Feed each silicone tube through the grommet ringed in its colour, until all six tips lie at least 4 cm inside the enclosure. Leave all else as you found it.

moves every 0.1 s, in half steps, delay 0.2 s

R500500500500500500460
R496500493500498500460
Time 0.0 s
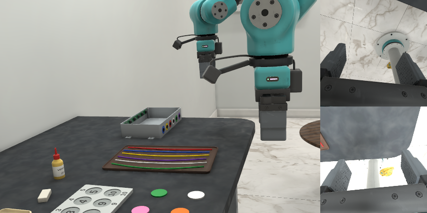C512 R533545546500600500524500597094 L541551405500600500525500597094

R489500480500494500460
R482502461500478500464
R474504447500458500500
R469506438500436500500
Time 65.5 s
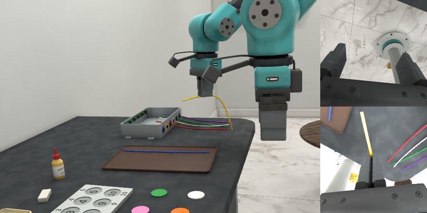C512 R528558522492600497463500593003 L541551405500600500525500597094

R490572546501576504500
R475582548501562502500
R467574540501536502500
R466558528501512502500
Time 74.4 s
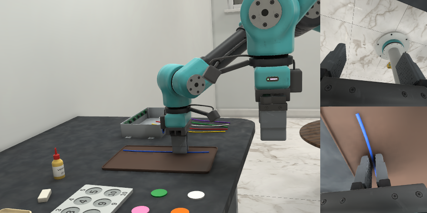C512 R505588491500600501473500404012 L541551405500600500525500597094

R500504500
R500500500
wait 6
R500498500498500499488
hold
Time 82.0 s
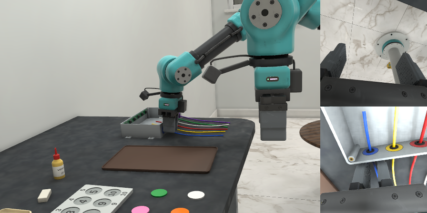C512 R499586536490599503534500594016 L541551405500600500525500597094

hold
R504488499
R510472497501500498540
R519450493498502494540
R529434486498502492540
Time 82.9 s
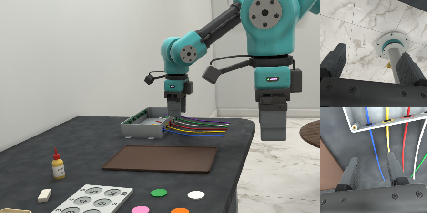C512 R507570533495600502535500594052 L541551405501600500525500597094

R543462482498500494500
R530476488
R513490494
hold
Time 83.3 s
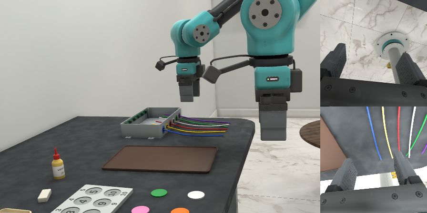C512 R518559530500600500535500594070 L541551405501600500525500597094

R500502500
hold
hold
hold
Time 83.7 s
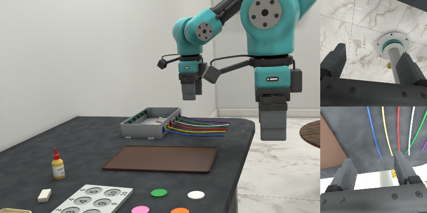C512 R519558529500600500535500594070 L541551405500600500525500597094

hold
hold
hold
hold
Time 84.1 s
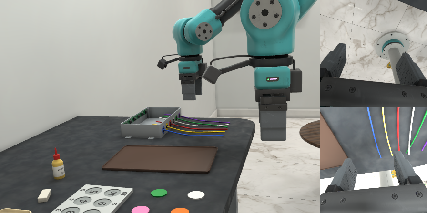C512 R519558529500600500535500594070 L541551405500600500525500597094

done
